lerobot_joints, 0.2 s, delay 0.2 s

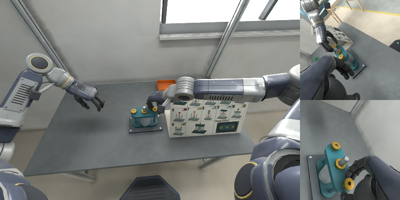R joints 43 96 -105 110 71 -41 32, 455 -64 152, -1 0 -100, 71 70 -1, 33, tips 15 23 124, 24 71 125, 7 71 125, -10 40 64, -22 39 58. L joints 54 70 -62 84 102 -103 -68, 448 229 215, 0 0 -100, 17 99 0, 40, tips 15 -20 124, 24 -74 126, 6 -74 125, -10 -40 66, -21 -39 60. Torso joints 589. Base. Head -5 50. Camera 110 -6 646, 64 -6 -77, -9 -100 0
{"right_j1.pos": 42.5, "right_j2.pos": 95.9, "right_j3.pos": -105.2, "right_j4.pos": 109.6, "right_j5.pos": 71.2, "right_j6.pos": -40.7, "right_j7.pos": 32.4, "right_grip.pos": 35, "right_thumb_x.pos": 15.4, "right_thumb_y.pos": 22.7, "right_thumb_z.pos": 124.1, "right_index_x.pos": 23.8, "right_index_y.pos": 70.9, "right_index_z.pos": 125.2, "right_middle_x.pos": 6.5, "right_middle_y.pos": 71.3, "right_middle_z.pos": 125.3, "right_ring_x.pos": -10.0, "right_ring_y.pos": 40.4, "right_ring_z.pos": 63.9, "right_little_x.pos": -21.7, "right_little_y.pos": 39.3, "right_little_z.pos": 57.8, "left_j1.pos": 54.2, "left_j2.pos": 69.7, "left_j3.pos": -62.4, "left_j4.pos": 84.2, "left_j5.pos": 102.2, "left_j6.pos": -102.7, "left_j7.pos": -68.0, "left_grip.pos": 41, "left_thumb_x.pos": 15.3, "left_thumb_y.pos": -19.7, "left_thumb_z.pos": 124.4, "left_index_x.pos": 23.5, "left_index_y.pos": -74.3, "left_index_z.pos": 125.7, "left_middle_x.pos": 6.1, "left_middle_y.pos": -74.1, "left_middle_z.pos": 125.4, "left_ring_x.pos": -9.7, "left_ring_y.pos": -40.0, "left_ring_z.pos": 66.0, "left_little_x.pos": -21.4, "left_little_y.pos": -38.9, "left_little_z.pos": 59.6, "t1.pos": 589.1, "forward.pos": 0.0, "left.pos": 0.0, "turn_left.pos": 0.0, "pan.pos": -4.9, "tilt.pos": 49.9}

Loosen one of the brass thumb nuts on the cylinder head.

{"right_j1.pos": 31.5, "right_j2.pos": 91.5, "right_j3.pos": -102.5, "right_j4.pos": 113.7, "right_j5.pos": 48.8, "right_j6.pos": -72.3, "right_j7.pos": 85.8, "right_grip.pos": 34, "right_thumb_x.pos": 15.5, "right_thumb_y.pos": 23.1, "right_thumb_z.pos": 124.2, "right_index_x.pos": 23.8, "right_index_y.pos": 71.0, "right_index_z.pos": 125.1, "right_middle_x.pos": 6.6, "right_middle_y.pos": 71.4, "right_middle_z.pos": 125.3, "right_ring_x.pos": -10.0, "right_ring_y.pos": 40.4, "right_ring_z.pos": 65.9, "right_little_x.pos": -20.7, "right_little_y.pos": 39.3, "right_little_z.pos": 59.8, "left_j1.pos": 54.3, "left_j2.pos": 69.6, "left_j3.pos": -62.5, "left_j4.pos": 84.1, "left_j5.pos": 102.1, "left_j6.pos": -102.6, "left_j7.pos": -68.2, "left_grip.pos": 41, "left_thumb_x.pos": 15.4, "left_thumb_y.pos": -19.6, "left_thumb_z.pos": 124.4, "left_index_x.pos": 23.5, "left_index_y.pos": -74.5, "left_index_z.pos": 125.7, "left_middle_x.pos": 6.1, "left_middle_y.pos": -74.0, "left_middle_z.pos": 125.6, "left_ring_x.pos": -9.7, "left_ring_y.pos": -40.1, "left_ring_z.pos": 66.6, "left_little_x.pos": -21.1, "left_little_y.pos": -38.8, "left_little_z.pos": 59.0, "t1.pos": 590.6, "forward.pos": 0.0, "left.pos": 0.0, "turn_left.pos": 0.0, "pan.pos": -4.9, "tilt.pos": 49.9}
